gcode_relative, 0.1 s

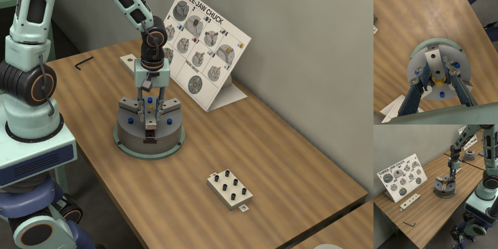R 354 -57 148, 0 0 -100, -90 43 0, 32. Base. Camera -210 -955 1049, 47 59 -66, 82 -56 8

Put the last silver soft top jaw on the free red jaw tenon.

G91 G1 X-0.3 Y-0.7 Z-2.6 A0.0 B0.0 C-0.6 S17.9
